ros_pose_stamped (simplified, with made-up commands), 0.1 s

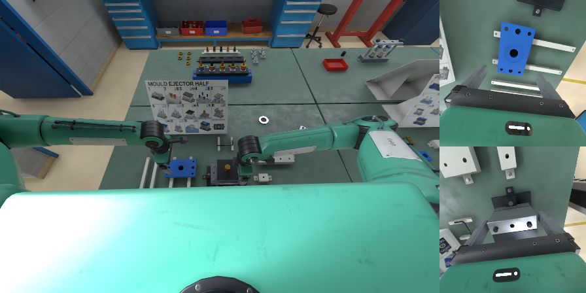R 348 -106 110, 0 0 -100, -100 1 0, 110. L 397 213 136, 0 0 -100, -100 1 0, 110. Base. Head -2 61. Camera 120 -1 751, 48 -1 -88, -3 -100 0
right_pose: {position: {x: 0.3483, y: -0.1063, z: 0.1098}, orientation: {x: -0.705, y: 0.710, z: 0.000, w: 0.002}}
right_gripper: {position: 0.1100}
left_pose: {position: {x: 0.3972, y: 0.2133, z: 0.1356}, orientation: {x: 0.705, y: -0.710, z: 0.001, w: 0.002}}
left_gripper: {position: 0.1100}
base: {forward: 0.0000, left: 0.0000, turn_left: 0.000}
head: {pan: -0.028, tilt: 1.064}

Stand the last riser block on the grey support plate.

right_pose: {position: {x: 0.3494, y: -0.1059, z: 0.1171}, orientation: {x: -0.705, y: 0.710, z: 0.001, w: 0.001}}
left_pose: {position: {x: 0.3973, y: 0.2133, z: 0.1358}, orientation: {x: 0.705, y: -0.710, z: 0.001, w: 0.002}}
